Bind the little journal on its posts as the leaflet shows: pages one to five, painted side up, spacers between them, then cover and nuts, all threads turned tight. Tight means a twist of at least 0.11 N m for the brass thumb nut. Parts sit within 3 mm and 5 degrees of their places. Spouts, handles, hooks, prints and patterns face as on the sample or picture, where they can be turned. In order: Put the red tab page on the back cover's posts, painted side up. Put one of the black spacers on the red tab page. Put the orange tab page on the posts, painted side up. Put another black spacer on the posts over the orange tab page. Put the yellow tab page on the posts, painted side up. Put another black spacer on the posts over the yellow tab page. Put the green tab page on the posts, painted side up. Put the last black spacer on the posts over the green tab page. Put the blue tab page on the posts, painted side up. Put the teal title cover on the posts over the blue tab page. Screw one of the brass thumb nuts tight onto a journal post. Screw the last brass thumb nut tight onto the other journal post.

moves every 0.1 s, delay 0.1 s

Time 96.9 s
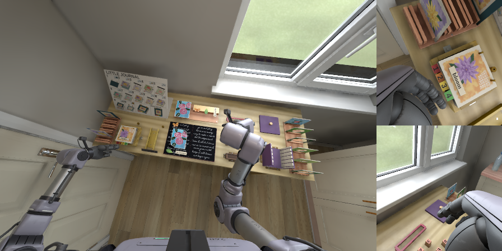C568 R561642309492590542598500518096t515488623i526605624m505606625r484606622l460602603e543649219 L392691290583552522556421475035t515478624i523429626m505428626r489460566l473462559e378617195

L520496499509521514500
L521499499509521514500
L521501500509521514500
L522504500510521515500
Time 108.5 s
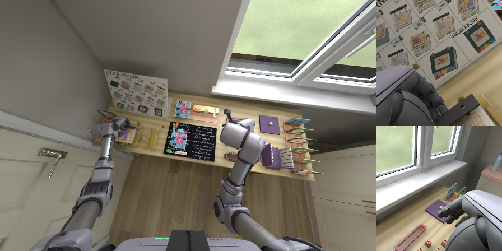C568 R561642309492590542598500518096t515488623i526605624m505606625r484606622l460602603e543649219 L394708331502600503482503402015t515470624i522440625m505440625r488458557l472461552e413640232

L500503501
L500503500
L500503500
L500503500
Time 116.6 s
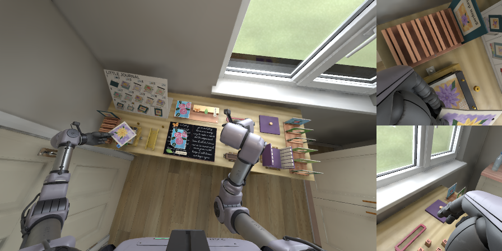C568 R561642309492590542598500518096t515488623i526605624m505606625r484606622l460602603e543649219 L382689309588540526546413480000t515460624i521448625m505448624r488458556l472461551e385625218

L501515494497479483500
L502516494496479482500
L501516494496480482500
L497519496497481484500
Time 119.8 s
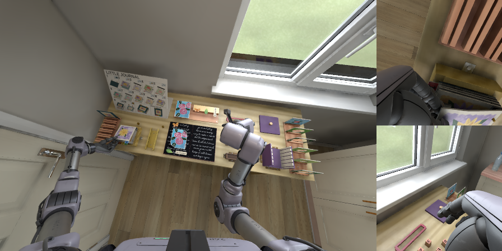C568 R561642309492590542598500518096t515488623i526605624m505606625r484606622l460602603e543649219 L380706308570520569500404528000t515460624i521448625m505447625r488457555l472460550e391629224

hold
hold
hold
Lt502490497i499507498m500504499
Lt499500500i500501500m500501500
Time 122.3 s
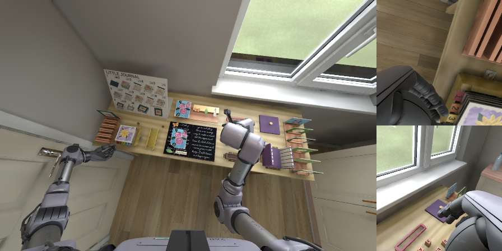C568 R561642309492590542598500518096t515488623i526605624m505606625r484606622l460602603e543649219 L377705294575525562510404527010t515465624i522440626m505440626r489460566l473462559e385626212

L496478506504523516500
L496479507504523516500
L497480509504522516500
L497481509504522516500
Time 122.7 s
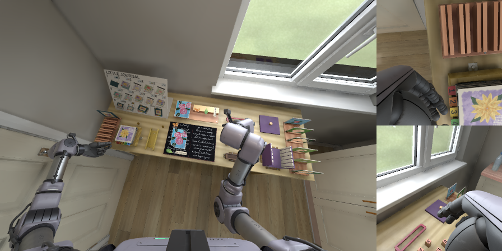C568 R561642310492590542598500518096t515488623i526605624m505606625r484606622l460602603e543649219 L375695296583543535541410512014t515467624i522438626m505438626r489460566l473462559e382622212

L497483511504522516500
L498484512504523516500
L499486514503523516500
L499488514503522516500
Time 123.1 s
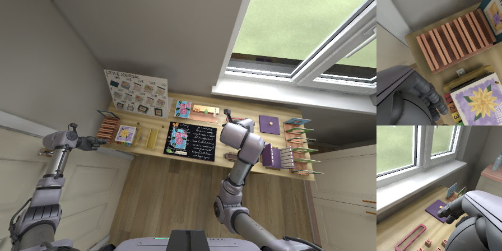C568 R561642309492590542598500518096t515488623i526605624m505606625r484606622l460602603e543649219 L374688299578562511562423489014t515467624i522438626m505438626r489460566l473462559e382622215

L499489516504522517500
L499490516504522516500
L500491518504523516500
L499493519504523517500
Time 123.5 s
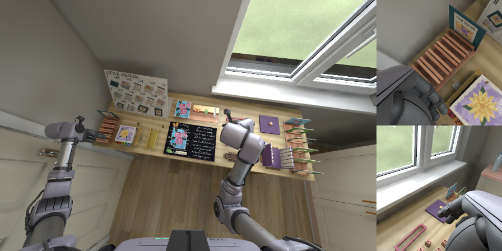C568 R561642309492590542598500518096t515488623i526605624m505606625r484606622l460602603e543649219 L372684305561579491571441463014t515467624i522438626m505438626r489460566l473462559e388626221

L500495519504523517500
L500497520504523516500
L500498522504522516500
L500499522504522517500
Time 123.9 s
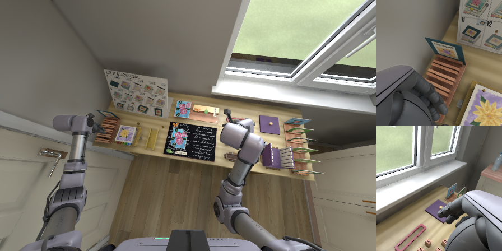C568 R561642309492590542598500518096t515488623i526605624m505606625r484606622l460602603e543649219 L371682313533592479566461435014t515467624i522438626m505438626r489460566l473462559e396631228

L500501523503522517500
L500503524503522516500
L500504526504523516500
L500506527504523517500
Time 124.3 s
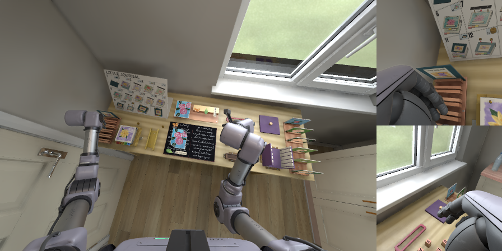C568 R561642310492590542598500518096t515488623i526605624m505606625r484606622l460602603e543649219 L370682323502597477548479415014t515467624i522438626m505438626r489460566l473462559e404635236

L500507527504522517500
L500508528505522516500
L499510529505523516500
L498512531504523517500
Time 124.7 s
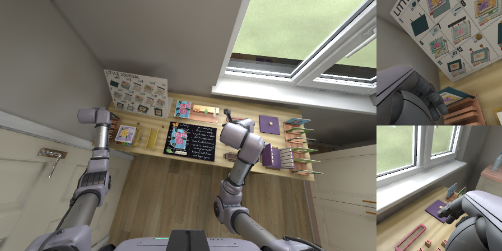C568 R561642309492590542598500518096t515488623i526605624m505606625r484606622l460602603e543649219 L368685336472595488519493402014t515467624i522438626m505438626r489460566l473462559e412636242

L498513532504523517500
L499514532504523516500
L499511524504518513500
L499505511
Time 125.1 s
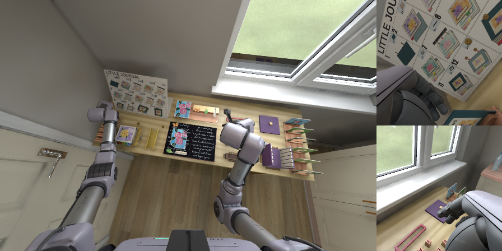C568 R561642309492590542598500518096t515488623i526605624m505606625r484606622l460602603e543649219 L367690350448585506485498401014t515467624i522438626m505438626r489460566l473462559e418633251

L499502502501502501500
hold
hold
L493509501
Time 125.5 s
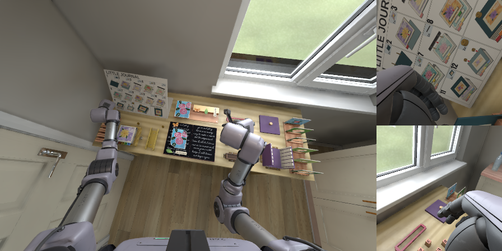C568 R561642309492590542598500518096t515488623i526605624m505606625r484606622l460602603e543649219 L366691354444582512478499402014t515467624i522438626m505438626r489460566l473462559e419632253

L487517502
L485519503
L486519502t500498500i500503500m500503500
L493511501t500495500i499506500m500506500
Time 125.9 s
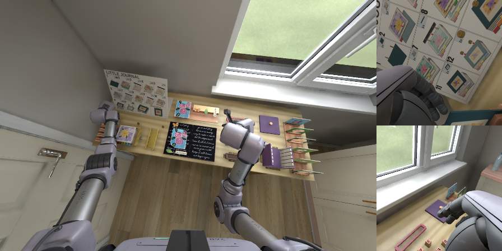C568 R561642309492590542598500518096t515488623i526605624m505606625r484606622l460602603e543649219 L362697354444582512478499402014t515467624i522438626m505438626r489460566l473462559e418627260

L498503500
L500502498499500500500t500495500i499507499m500506499
L500501499t500496500i499506499m500506499
Lt500496500m500505500
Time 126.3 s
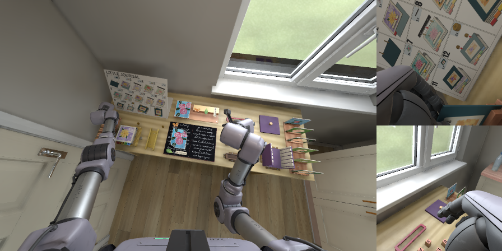C568 R561642309492590542598500518096t515488623i526605624m505606625r484606622l460602603e543649219 L360700354444582512478499402002t515462624i521446625m505445625r489460566l473462559e418620266

Lt500496498i500502499m500501499
Lt501488495i500505498m500503497r500500498l500500499
Lt502480492i499509496m500507495r500500497l500500497
Lt502480492i499510496m500509496
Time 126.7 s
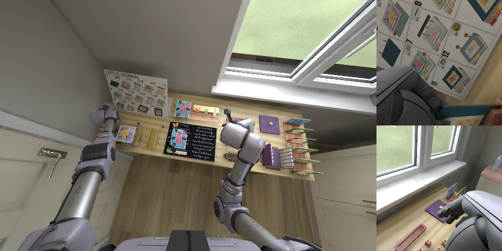C568 R561642309492590542598500518096t515488623i526605624m505606625r484606622l460602603e543649219 L360700354444582512478499402000t515461624i521447625m505447625r489460565l473462559e418620266

L500498500i499511496m500509496r500500497
L500488500r500500497l500500498
L501478500l500500498
L502473499i499511495r500500497l500500498
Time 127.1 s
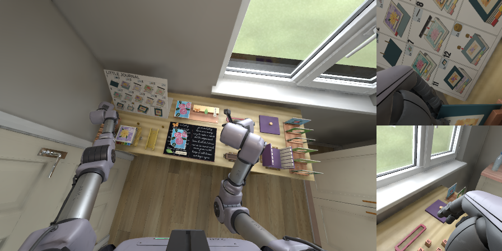C568 R561642310492590542598500518096t515488623i526605624m505606625r484606622l460602603e543649219 L360698355444582512478499402000t515460624i521447625m505448625r489460561l473462556e418623263

L507469499l500499498
L517462497
L526456496r500499498l500499498
L531455495
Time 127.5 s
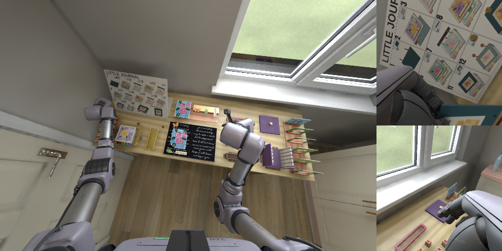C568 R561642309492590542598500518096t515488623i526605624m505606625r484606622l460602603e543649219 L364684354444582512478499402000t515460624i521447625m505448625r489460559l473461553e416632252

L530461494499497497500
L524473491498489490500t503481492r500499499l500499499
L517485488497483485500
L510496488497481482500
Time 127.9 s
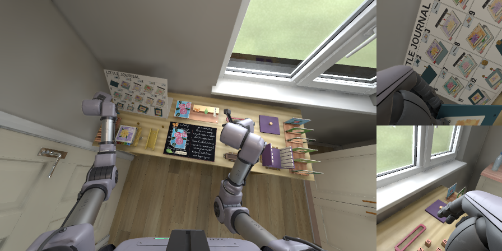C568 R561642310492590542598500518096t515488623i526605624m505606625r484606622l460602603e543649219 L376668350449586507485499401000t515460624i521447625m505448625r488459557l472461552e418636247

L506502487496479480500r500499499
L503505487496479481500
L503507487496479481500
L503508486496479480500
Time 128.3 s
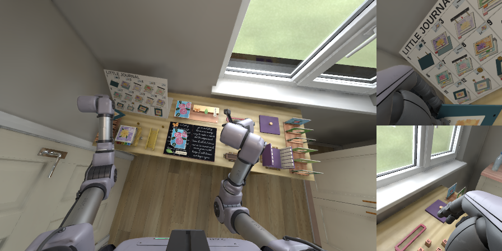C568 R561642310492590542598500518096t515488623i526605624m505606625r484606622l460602603e543649219 L381668344474596491514494401000t515460624i521447625m505448625r488457556l472460551e416635248

L502507486496480481500
L501508486496480481500
L500509486496479481500
L500510485496479481500
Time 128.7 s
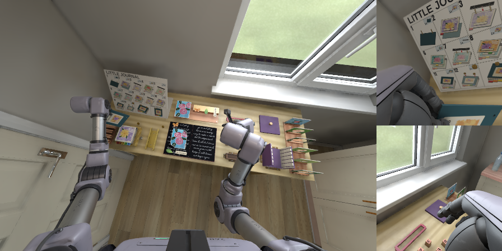C568 R561642309492590542598500518096t515488623i526605624m505606625r484606622l460602603e543649219 L383672337508598483540481410000t515460624i521447625m505448625r488457556l472460551e412633247

L500510485496480480500
L500510485497480481500
L499511485497479481500
L499512485496480481500
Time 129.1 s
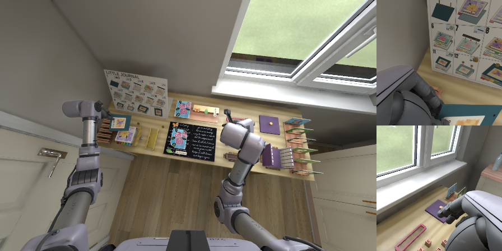C568 R561642310492590542598500518096t515488623i526605624m505606625r484606622l460602603e543649219 L384676331541590485558462427000t515460624i521447625m505448625r488457556l472460551e405631242

L498512485496480481500
L498513484497479481500
L499513484497480481500
L499513484496480481500
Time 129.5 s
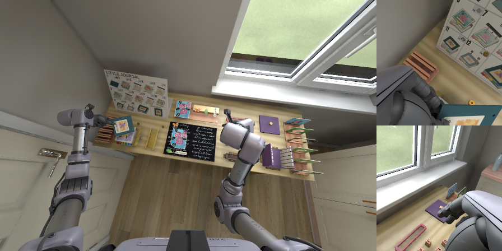C568 R561642309492590542598500518096t515488623i526605624m505606625r484606622l460602603e543649219 L385681325567574498563441449000t515460624i521447625m505448625r488457556l472460551e397630235

L498514484496479481500
L498515483496479481500
L498515483497480481500
L498515483497480481500
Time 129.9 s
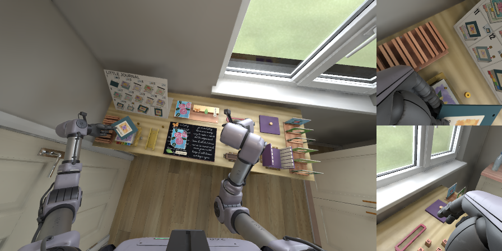C568 R561642309492590542598500518096t515488623i526605624m505606625r484606622l460602603e543649219 L385686319583552518555422472000t515460624i521447625m505448625r488457556l472460551e391628226

L497516483496480481500
L497516484496480481500
L498516484497480481500
L498517483497479481500
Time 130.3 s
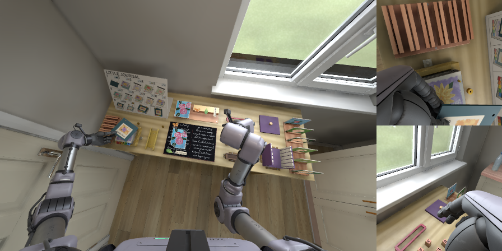C568 R561642310492590542598500518096t515488623i526605624m505606625r484606622l460602603e543649219 L384692312586529542536407490000t515460624i521447625m505448625r488457556l472460551e388627218

L496518485496480481500
L492521489496482483500
L491520494498486487500
L495512497499493493500
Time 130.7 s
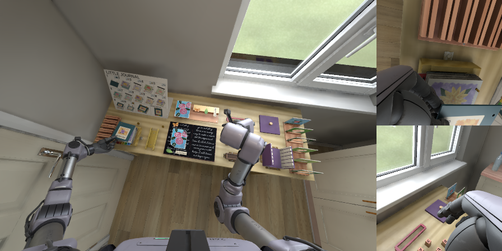C568 R561642309492590542598500518096t515488623i526605624m505606625r484606622l460602603e543649219 L382699307575509566510401502000t515460624i521447625m505448625r488457556l472460551e388628215

hold
hold
hold
L500499501496500503500
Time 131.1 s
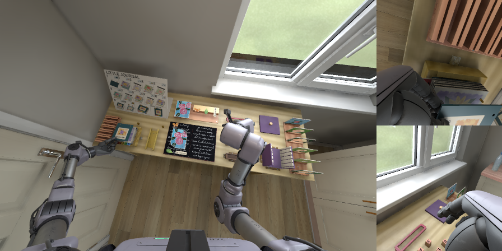C568 R561642309492590542598500518096t515488623i526605624m505606625r484606622l460602603e543649219 L380702307571505570503400504000t515460624i521447625m505448625r488457556l472460551e389628217

L499498502492501505500
L500498502490501505500
L501498503490501505500
L501499502490501505500
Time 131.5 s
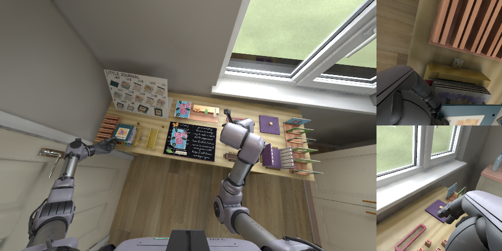C568 R561642309492590542598500518096t515488623i526605624m505606625r484606622l460602603e543649219 L380702307571516569509401513000t515460624i521447625m505448625r488457556l472460551e388628216

L501499502491501504500
L501500502
L501502501498500501500
L500504499
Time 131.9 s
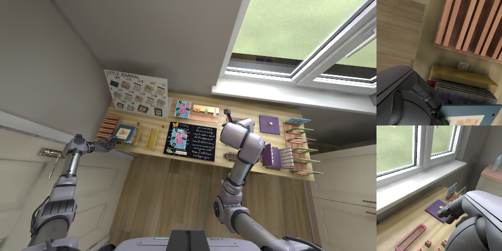C568 R561642310492590542598500518096t515488623i526605624m505606625r484606622l460602603e543649219 L381702308571528565515404525000t515460624i521447625m505448625r488457556l472460551e389629217

L500503500
L500502500
L500502500
L500502499t503482493
